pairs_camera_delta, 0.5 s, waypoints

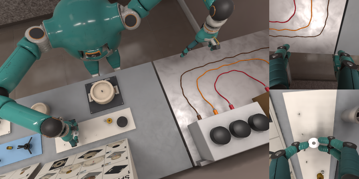R -300 226 793, 3 36 93, -28 -89 36, 21, tips 0 -21 130, 12 17 131, -12 17 131. L 301 -187 743, 3 36 93, -96 28 -8, 126, tips 0 75 145, 12 -74 147, -12 -74 147. Base. Camera 840, -3 -36 -93

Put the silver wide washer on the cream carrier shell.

R: position x=+45 y=-88 z=-5 grip=-15 thumb thumb_x=+0 thumb_y=+4 thumb_z=-2 index index_x=+0 index_y=-3 index_z=-1 middle middle_x=+0 middle_y=-3 middle_z=-1 | L: position x=+0 y=+0 z=+0 | base forward=+0 left=+0 turn_left=+0.0
